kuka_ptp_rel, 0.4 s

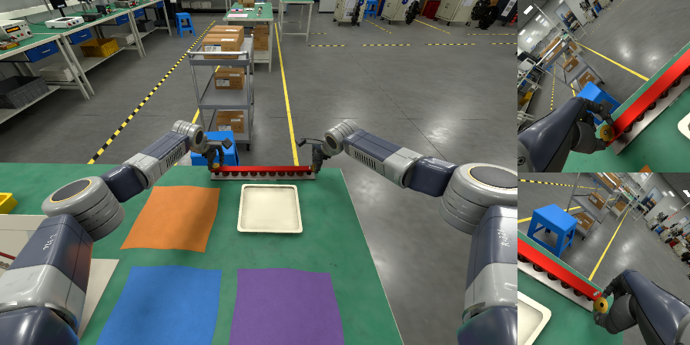R joints 24 84 -99 47 72 -47 34, 724 -204 72, 0 0 -100, 100 -2 0, 13, tips 14 27 125, 15 66 125, 7 45 62, -10 43 56, -22 42 51. L joints 14 77 -81 32 70 -47 10, 750 161 56, 0 0 -100, -99 17 0, 5, tips -2 -32 125, 31 -61 125, 7 -44 70, -10 -41 62, -22 -40 56. Torso joints 523. Base. Head 0 43. Camera 118 0 610, 73 0 -68, 0 -100 0

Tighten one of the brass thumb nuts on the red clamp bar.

R: PTP_REL {A1 0.02, A2 0.01, A3 -0.01, A4 0.05, A5 -0.02, A6 -0.01, A7 0.04}
R: GRIP(0.0)
L: PTP_REL {A1 0.03, A2 0.00, A3 -0.01, A4 0.06, A5 -0.02, A6 -0.01, A7 0.04}
L: GRIP(19.9)
L: SET_thumb({thumb_x 16.9, thumb_y 8.8, thumb_z 0.1})
L: SET_index({index_x -16.3, index_y -8.1, index_z 0.0})
